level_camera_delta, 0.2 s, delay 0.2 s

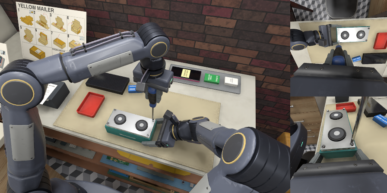R -12 716 373, -77 58 27, 32 0 95, 90. L 6 518 402, 0 100 0, -90 0 44, 29. Base. Camera 1542, -3 79 61, 100 4 0

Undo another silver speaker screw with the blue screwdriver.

R499501500500500500490 L500507500500490500472 B500500500
